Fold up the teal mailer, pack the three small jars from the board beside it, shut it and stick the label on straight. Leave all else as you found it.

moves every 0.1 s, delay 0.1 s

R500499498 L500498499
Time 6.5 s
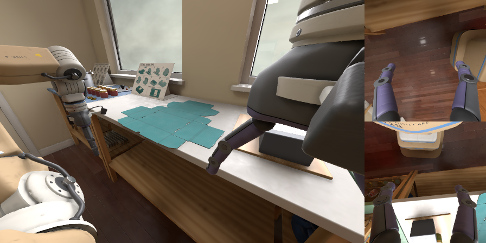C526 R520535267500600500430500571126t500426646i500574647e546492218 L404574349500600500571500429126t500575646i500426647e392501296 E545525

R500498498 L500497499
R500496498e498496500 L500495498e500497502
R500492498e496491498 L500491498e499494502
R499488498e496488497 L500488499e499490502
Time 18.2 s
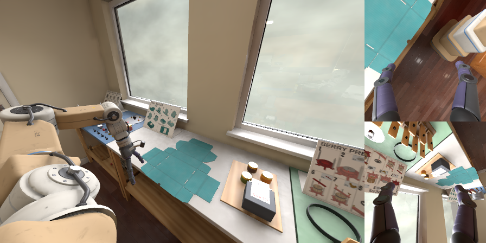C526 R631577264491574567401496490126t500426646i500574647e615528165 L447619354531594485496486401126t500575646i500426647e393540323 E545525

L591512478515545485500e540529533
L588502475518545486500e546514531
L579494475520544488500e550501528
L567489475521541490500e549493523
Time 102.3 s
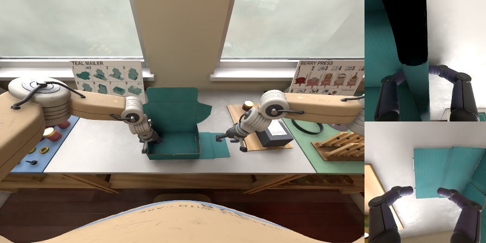C552 R551638323485597517401485497046t500468630i500531631e605547288 L455649327501598519400501499006t500512630i500489629e413548300 E500552

L498497499t500499500i500501500
Lt500502500i500498500
Lt500504499i500496500
Lt500505500i500495500
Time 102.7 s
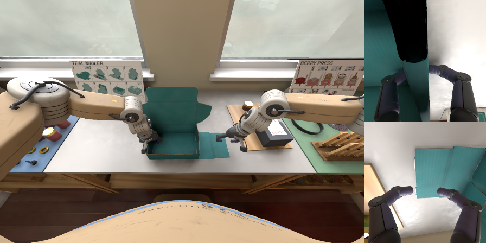C552 R551638324485597517401485497046t500468630i500531631e605547288 L454648327501598519400501499007t500513631i500489629e412548300 E500552

L499496499t500504500i500497500
L498481499t500502500i500498501
L497463500i500499501
L498454499i500499501
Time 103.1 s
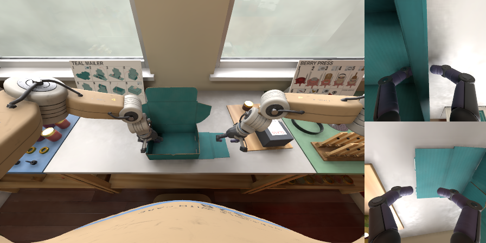C552 R551638324485597517401485497046t500468630i500531631e605547288 L454645328501598519400501499016t500518630i500484629e411545300 E500552

L499452499i500499501
L499458499
L501466499499500501500e503475500
L509480499i500499500e512485501
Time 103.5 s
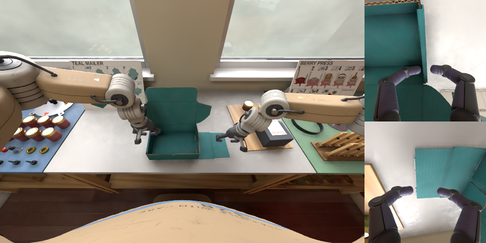C552 R551638324485597517401485497046t500468630i500531631e605547288 L454626328501598520400501499018t500518630i500484631e408533300 E500552

L520490500
L532498501
L540502504
L534516503
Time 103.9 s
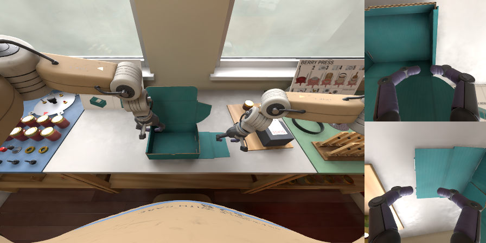C552 R551637324485597517401485497046t500468630i500531631e605547288 L462620328500598519400500499018t500518630i500483631e416529301 E500552

R499500499 L524528503
R498504502 L512537503
R498509504500499500500 L503540501
R499511502 L499537500e508524497
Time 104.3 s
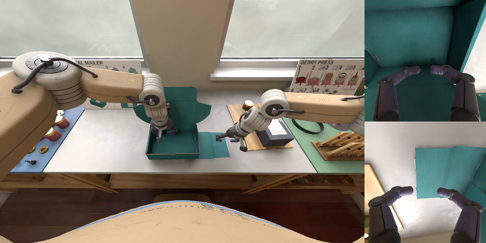C552 R550638324485597517401485497046t500468630i500531631e604548289 L473631330500598518400500499019t500518630i500483631e429538301 E500552

R500510499 L498532499
R499505499 L499525498
L499518498
R499498499 L498514499
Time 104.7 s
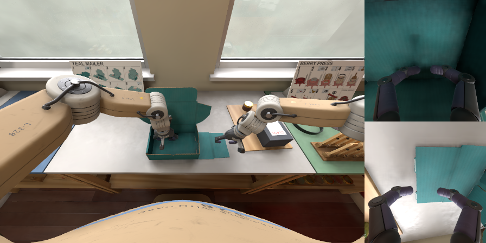C552 R551644325484597517401485496046t500468630i500531631e603551289 L474647330500598518400500499019t500518630i500483631e432548300 E500552

L498511499
L498511498
Lt500500502i500501502
Lt500498501i500504500
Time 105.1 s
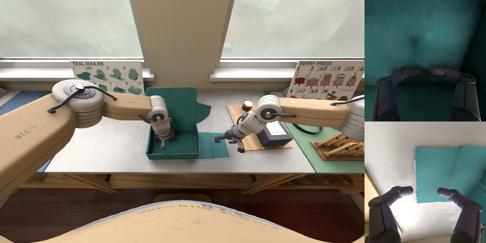C552 R551644325484597517401485496046t500468630i500531631e603551290 L474650332500598519400500499018t500518627i500483628e432551301 E500552

Lt500496501i500507500
L498509498i500506500
hold
hold
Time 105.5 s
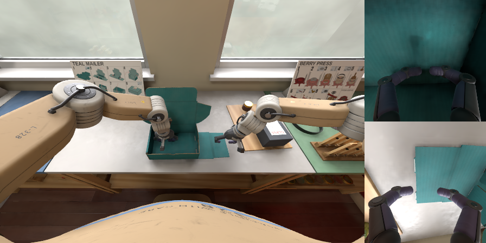C552 R550644326484597517401485496046t500468630i500531631e603551290 L473650332500598519400500499012t500515626i500487626e433551300 E500552

R499498500
Li500501502
Lt500500503
hold
Li500500503
R499502500500500499500 Li500499504
R497508500500500497500 Lt500501504i500498504
R496510499500500497500
